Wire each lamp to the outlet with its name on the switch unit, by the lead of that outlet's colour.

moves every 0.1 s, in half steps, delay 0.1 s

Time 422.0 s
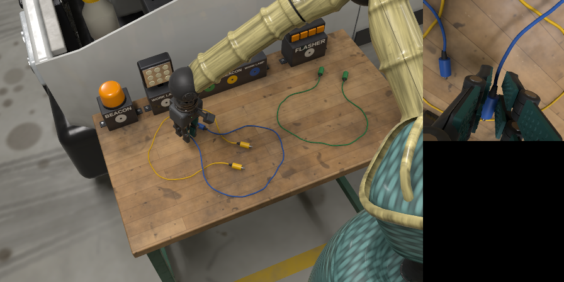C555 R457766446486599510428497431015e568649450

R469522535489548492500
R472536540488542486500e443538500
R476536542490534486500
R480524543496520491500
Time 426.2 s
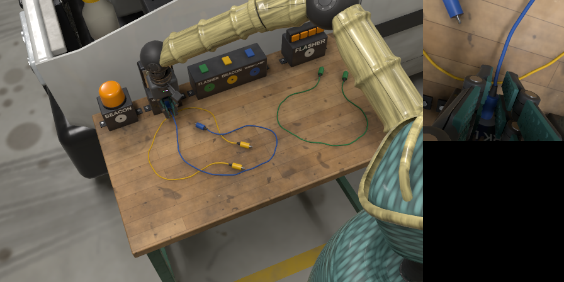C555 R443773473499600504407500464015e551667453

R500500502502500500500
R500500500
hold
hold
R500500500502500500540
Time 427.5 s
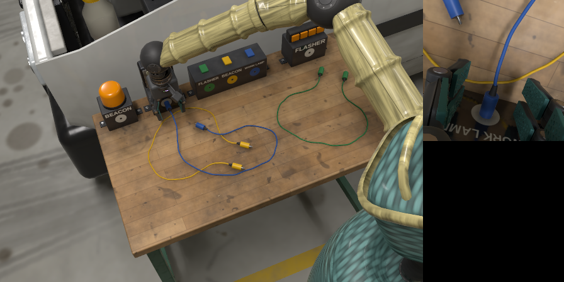C555 R443772473498600505407500464064e552666452

R526446460506484509500e549442491
R541454453512474512500e565434492
R552468453514464515500e576442498
R558482460509458508500e574462506
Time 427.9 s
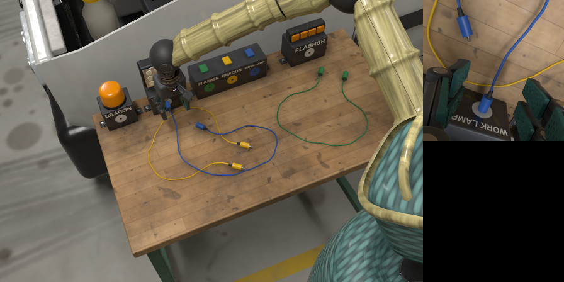C555 R450761464490599511413496450064e561655451

R564490475504458499500
R561502487498462491500
R558516497493468484500
R548530503491472482500
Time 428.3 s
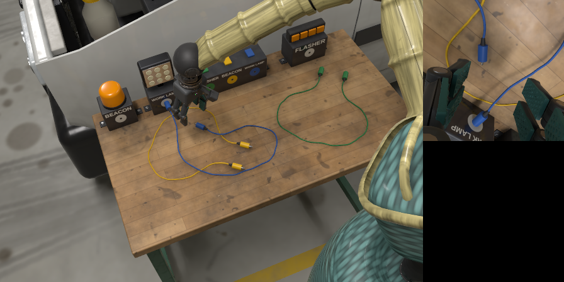C555 R463760459488599509432499427064e576650453

R534536504492478486500
R522534504494486491500
R514528503
R508518501
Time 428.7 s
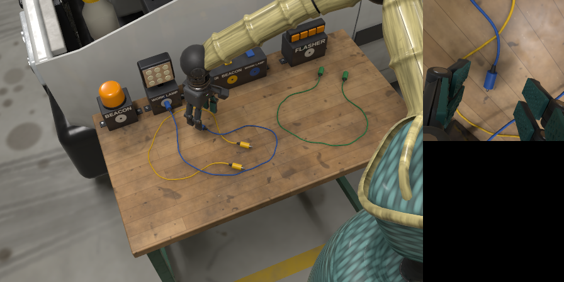C555 R470767460496600503443500418064e580656458

R502508500500500500500
hold
hold
hold
R500522500498498498468e490506500
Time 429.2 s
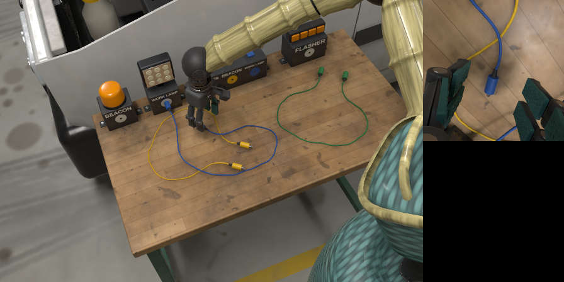C555 R470769460496600503443500418064e580658459

R502544500499496496500
R500552500499496496500
R500544500498496498500
R502534498
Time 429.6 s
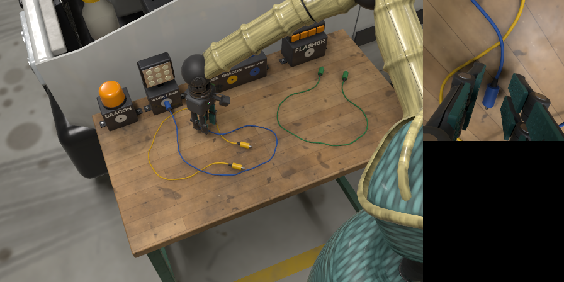C555 R470778460498600501445500416032e577661460

R502524498
R500512498
hold
hold
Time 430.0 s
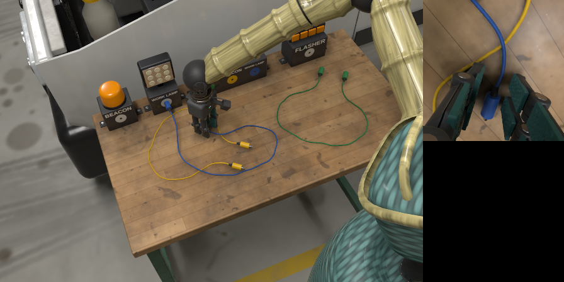C555 R471782460499600501446500416032e575664461

hold
R498502500500500500468
hold
hold
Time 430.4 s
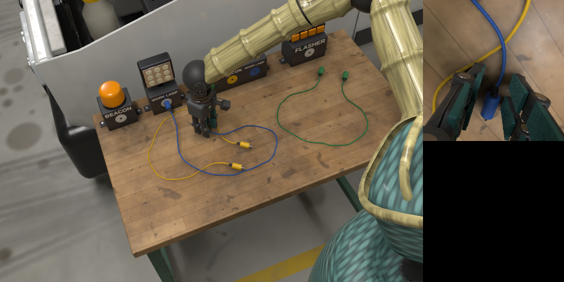C555 R471782460499600502446501416026e575664461

R500502498
hold
hold
R500490498
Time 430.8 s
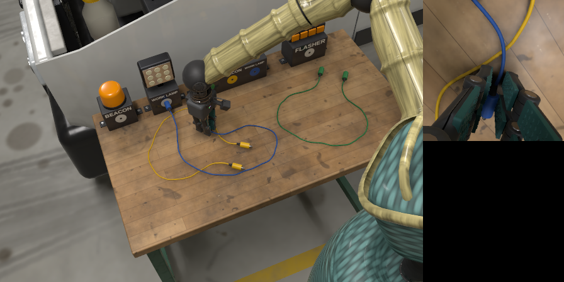C555 R471782460499600502446501416015e575664461

R502466498498502500500
R511442504503506507500e534462490
R522426510513512517500
R537424519522518526500
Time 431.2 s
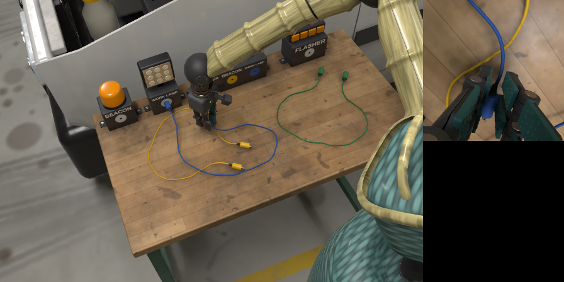C555 R472774461495600504443500418015e579660460

R551436524526520533500
R566454529526524533500
R581470534521528530500
R591482537510530520500e588462476
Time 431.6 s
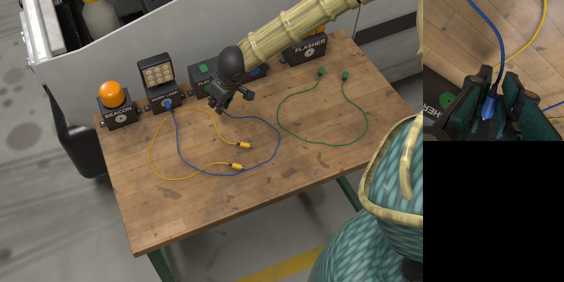C555 R485761466474593525430500429015e598644454

R596494542497534506500e581486489
R592506544485534491500
R584518538475530481500
R571526536468524476500
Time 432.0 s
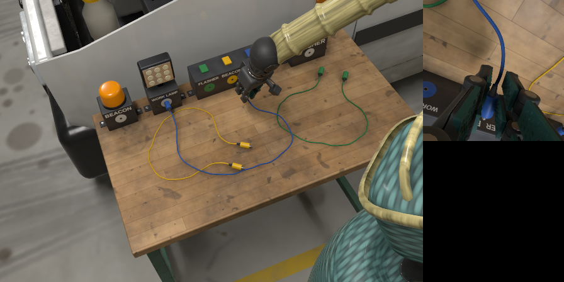C555 R505761475478594527415495448015e616641451

R561532534464520473500
R546538537470516478500
R531544542479514484500
R516538546486510489500
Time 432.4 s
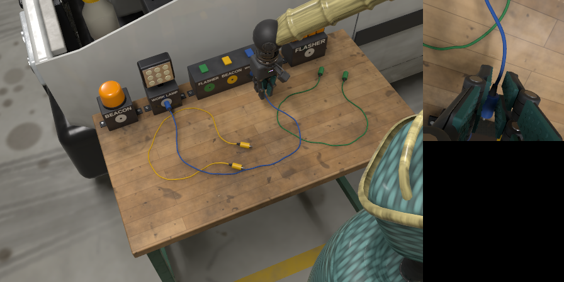C555 R518768483496600506408499461015e622650457

R499524547
R490512541
R488504530
R490500519
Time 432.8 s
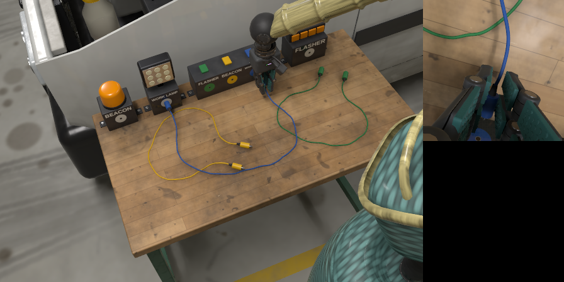C555 R518773493500600501407500464015e619657462

hold
hold
R500498500
Re496494497
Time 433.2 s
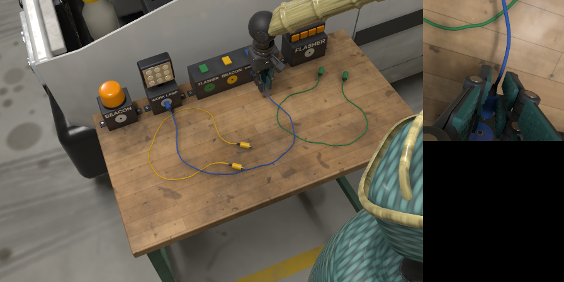C555 R517773494499600502407500464015e618658462

hold
hold
R498498500
R497498506
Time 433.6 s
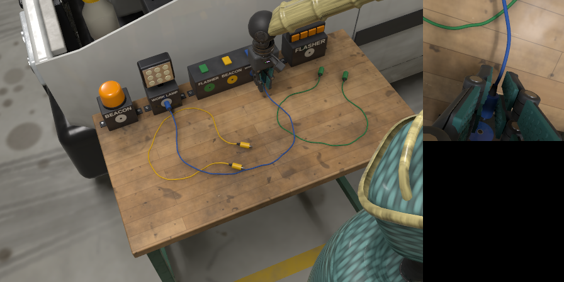C555 R517773495499600502407500464015e617657462

R496498509
R494498509
R494496509
R494498509
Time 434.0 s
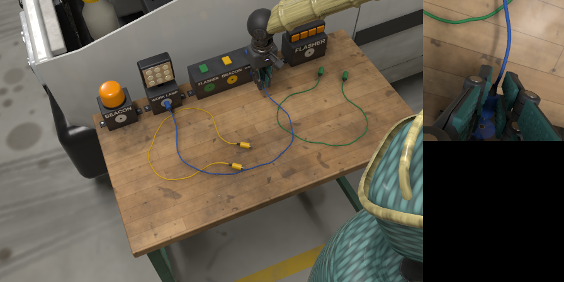C555 R516773497499600501407500464015e617658462

R496498509
R496500509
R496500509
R496500509
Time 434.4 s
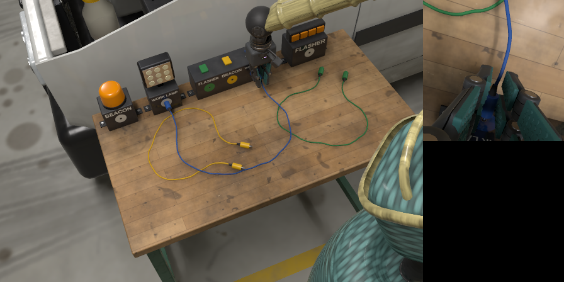C555 R515773499499600501407500464015e616659463

R496498509
R494498511
R493498513
R493498515
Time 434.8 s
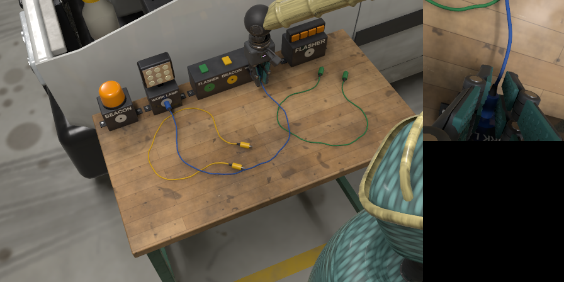C555 R515773500500600501407500464015e615660464

R492498519
R492498519
R492498521
R498500502502500500500
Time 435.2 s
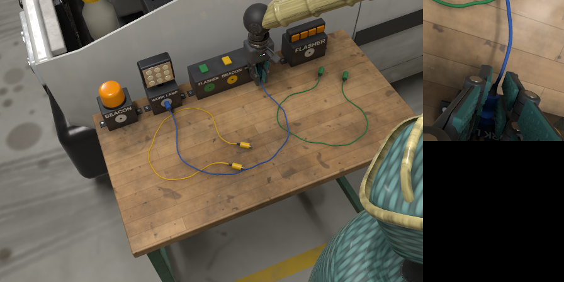C555 R514773501500600500407500464015e614661464

hold
hold
hold
hold
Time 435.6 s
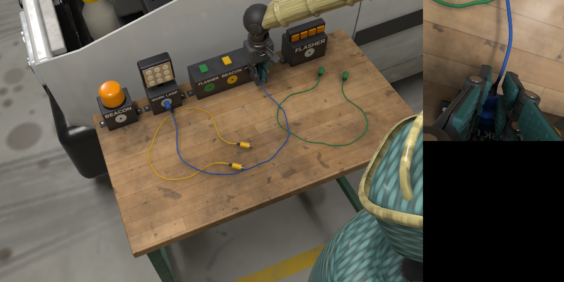C555 R514773501500600500407500464015e614660464

hold
R500498500504500503500
hold
hold
hold
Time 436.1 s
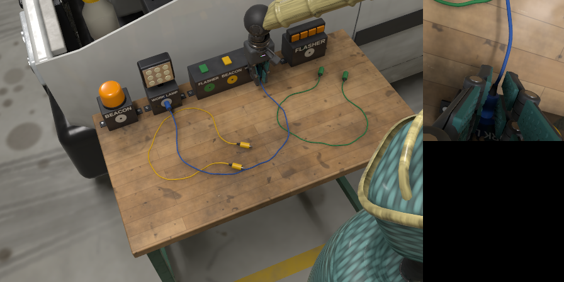C555 R514773501499600502407500464015e615660464

R498496498500500500540
R498496498500500500540
R500498498500500500540
R500500500500500500533
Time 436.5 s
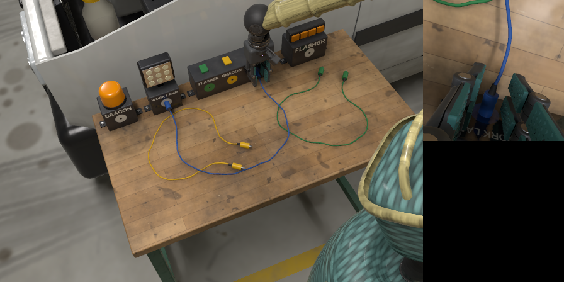C555 R514772501499600501407500464044e615660464

R500500500
hold
R501488494
R504466489
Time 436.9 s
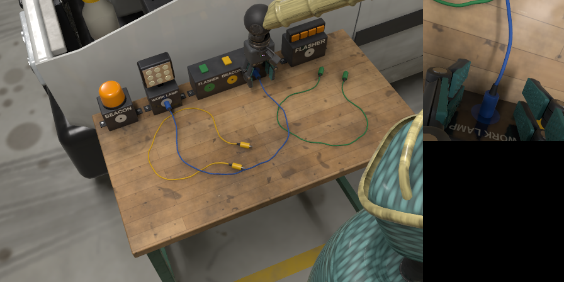C555 R514772501499600501407500464064e615660464

R518450481506504503500
R538448469513512507500
R559456468522520514500e582444454
R571468477531524520500e593444446
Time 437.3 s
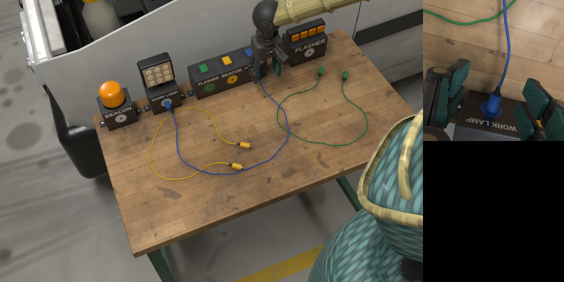C555 R520763496496600509405498470064e623654459

R579480490530530522500e593456446
R583488501525534519500e588472453
R585494516512536512500e576490465
R585500524499538506500
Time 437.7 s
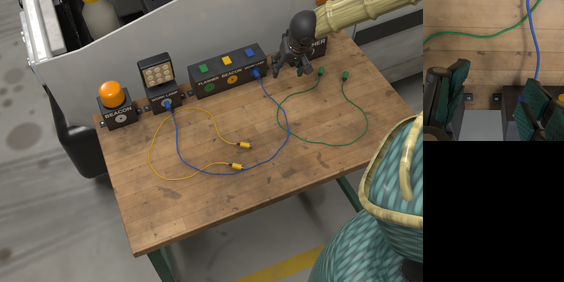C555 R538759495486594531401488491064e643645448

R580506529486536497500
R569510531475532491500
R557516531470526488500
R549522530470522488500
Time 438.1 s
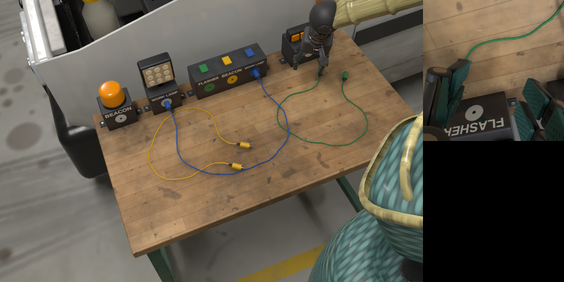C555 R554760501494597522402490518064e655648445

R544524527476518489500
R536526525483514493500
R525526519491510496500
R515522515496506497500
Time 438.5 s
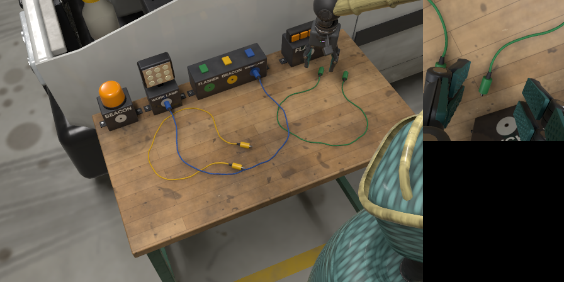C555 R564766507501600506405499531064e656654449

R511514508
R504504503
hold
hold
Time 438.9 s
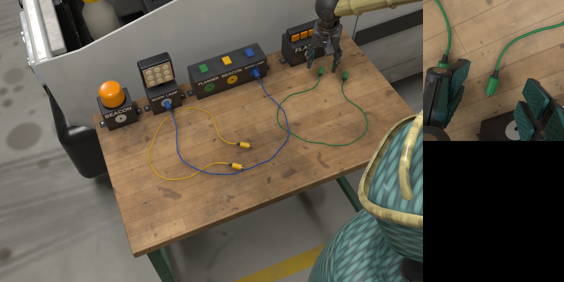C555 R566769508502600505405500532064e656656451

hold
hold
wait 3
R498520498500500500468
R496544497500502500500
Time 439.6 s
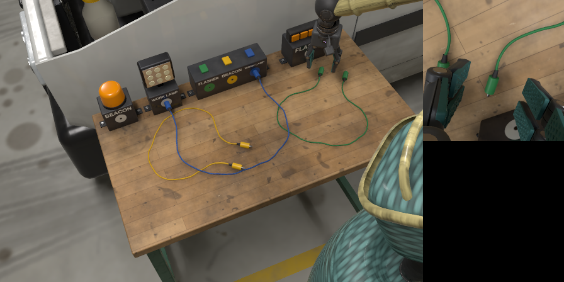C555 R565769508502600505405500532064e656656451

R498554500e481512517
R500548500500502500500
R500534498
R498522498
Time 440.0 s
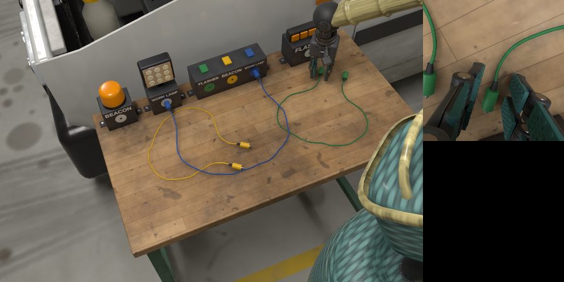C555 R565780508502600505406501534032e652658454

R498512498
hold
hold
hold
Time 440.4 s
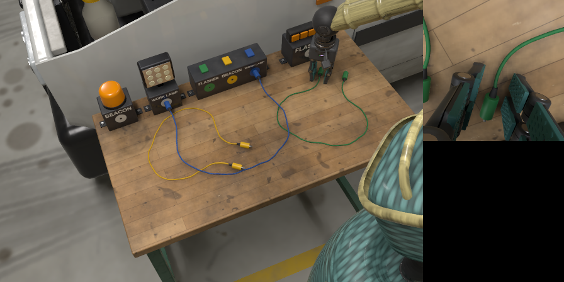C555 R565782508502600505406500534032e651660455

R500498500500500500468
hold
hold
hold
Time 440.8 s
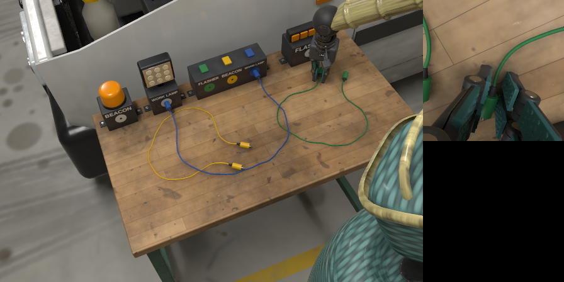C555 R565782508502600505406500534016e651660455

hold
hold
R498488498
R501468494500498500500
R502452488504488501500
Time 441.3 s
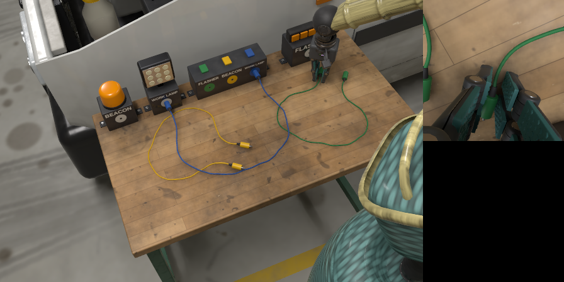C555 R565781508502600505406500534015e652659455

R505448483512470502500
R509454475514454503500
R512462470510448500500e552496471
R511476474503446496500
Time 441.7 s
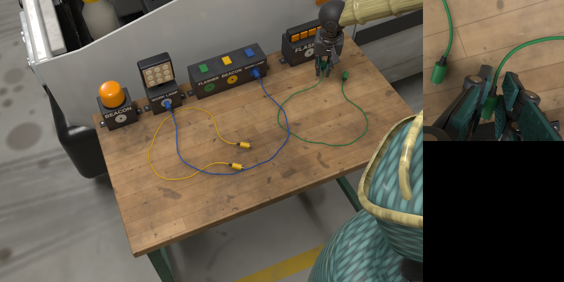C555 R566771505499599512401497514015e661657449

R505496483495448495500
R498514502491454494500
R491522525489462494500
R485520536491474496500
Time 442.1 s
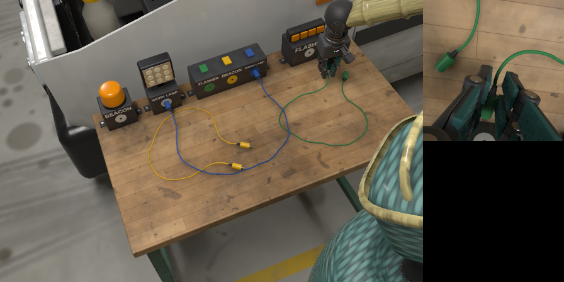C555 R568769501497599510403500475015e666660448

R480512539
R483504536
R489500528
R493500517
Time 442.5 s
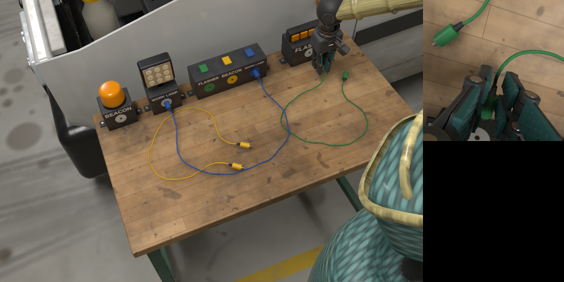C555 R565773510498600505407500464015e660663454

hold
hold
hold
R500498502
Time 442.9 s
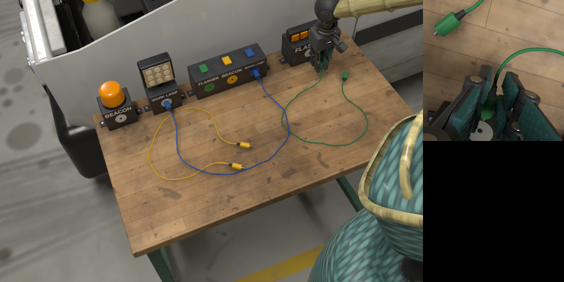C555 R564773512498600505407500464015e658664454

R497500507
R496500509
R497500507
R495498507
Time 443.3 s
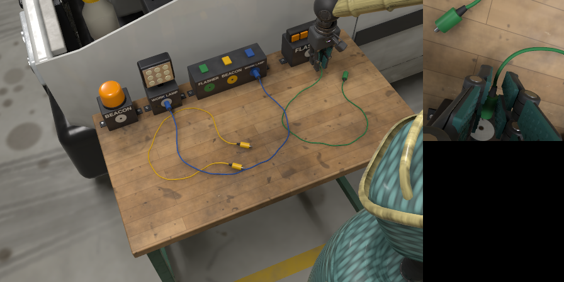C555 R563773513498600505406500465015e658664455

R495498507
R494498509
R496498509
R497498507
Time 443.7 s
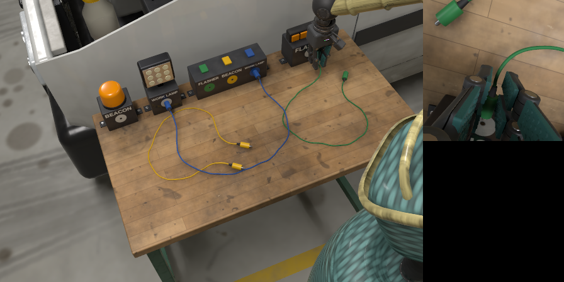C555 R562773515498600505406500465015e656664456

R497500507
R495500507
R496498509
R496498511
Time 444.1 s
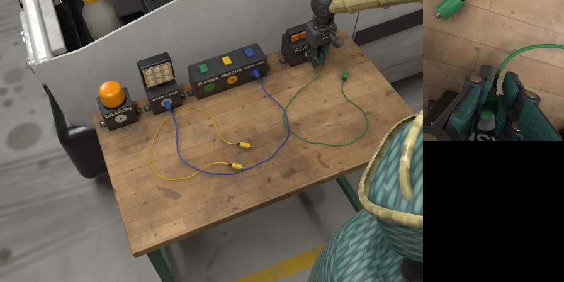C555 R562773517498600505407500464015e655665456

R495498513
R495500515
R495500517
R495500517
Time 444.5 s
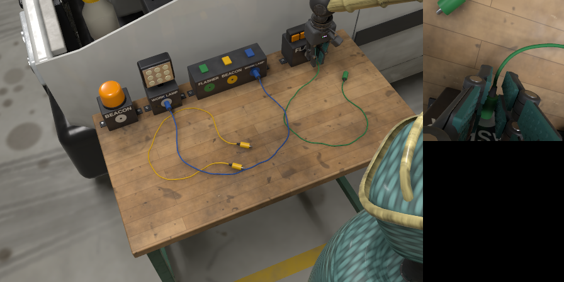C555 R561773518498600504407500464015e653665457

R492498519
R500502502500500500500
R500500502504500501500
hold
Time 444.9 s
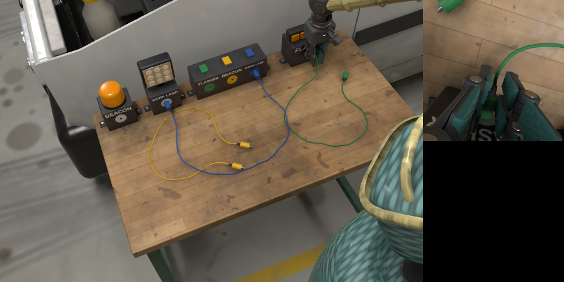C555 R561773519499600503407500464015e653665457

hold
hold
hold
R500498502
R500498500
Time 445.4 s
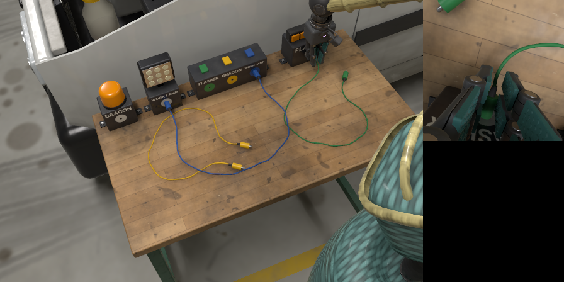C555 R561773519499600504407500464015e653665457

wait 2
R500498500502500500540
R500498500502500500540
R500498500500500500540
R498498498500500500537
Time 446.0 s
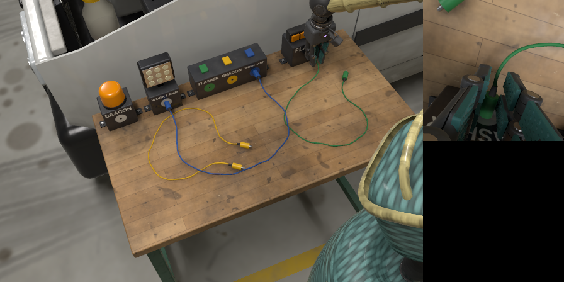C555 R561773519498600505407500464027e654665457

hold
hold
R501488496
R504468489
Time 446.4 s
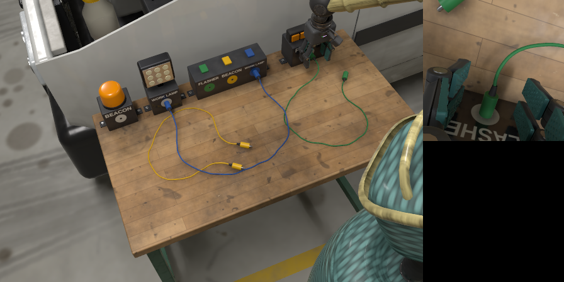C555 R561773519498600505407500464064e654665457

R513452476504508503500
R522448459511520504500
R532454451517532505500
R538468450519542508500e561472448
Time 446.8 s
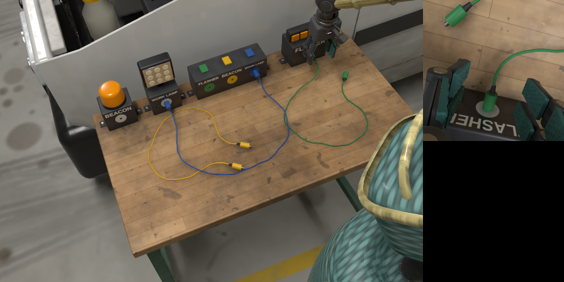C555 R564764514497600509404500471064e661661452

R545482456513546508500e556478451
R550490463503548507500e548490462
R552500473491546502500
R550514485482540499500
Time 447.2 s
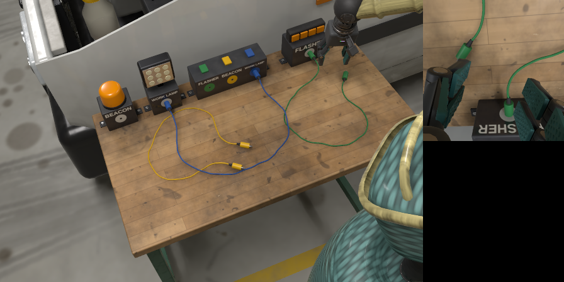C555 R573759504496598520400495504064e674657441

R542526494478534496500
R529534497482526497500
R518534499489518496500
R510528500
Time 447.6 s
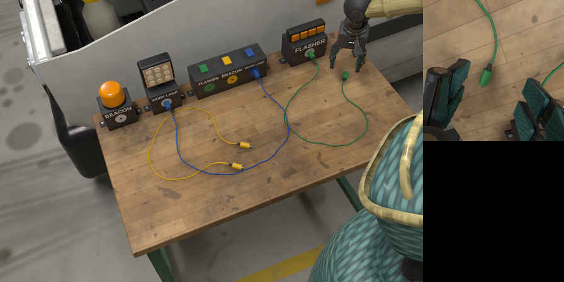C555 R583764502500600508404498529064e677660441

R504518499498502500500
R502508498
hold
hold
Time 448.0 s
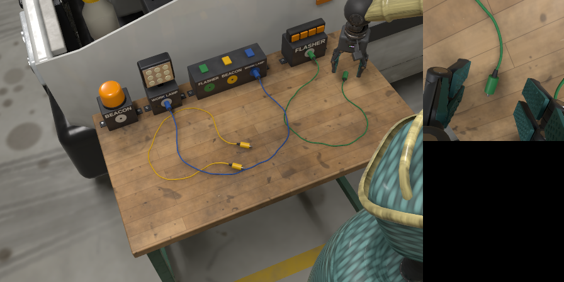C555 R584769502501600505406500533064e677662442

hold
R498522498500500500468
R498546498
R498552500
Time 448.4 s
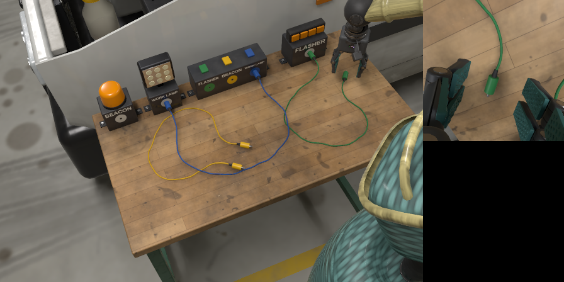C555 R584771502501600505406500533064e676662443

R498546500
R498534498
R498524498
R500512498
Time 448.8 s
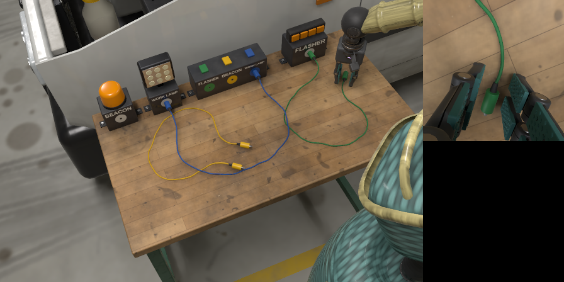C555 R584781502502600505406500533032e674665446

hold
hold
hold
R498498500500502500468
